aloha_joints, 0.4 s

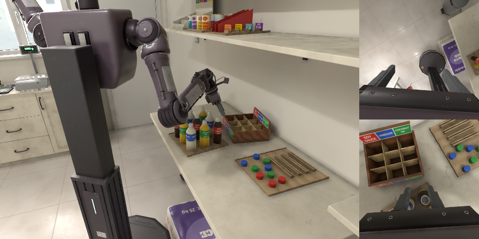R joints -24 18 22 120 -3 -91 70, 346 -475 184, 10 -44 -89, -98 -20 -1, 40. L joints -18 137 32 109 -78 44 135, 432 299 506, 0 0 -100, 0 -100 0, 110. Torso joints 935. Base. Camera -745 -555 647, 87 25 -42, 26 -97 -4
[-0.313, 2.399, 0.566, 1.896, -1.370, 0.763, 2.349, 1.00, -0.419, 0.316, 0.376, 2.095, -0.053, -1.587, 1.227, 0.36, 0.935, 0.000, 0.000, 0.000]

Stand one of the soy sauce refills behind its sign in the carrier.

[-0.315, 2.400, 0.566, 1.894, -1.369, 0.763, 2.349, 1.00, -0.525, 0.407, 0.291, 2.175, -0.007, -1.606, 1.366, 0.36, 0.935, 0.000, 0.000, 0.000]
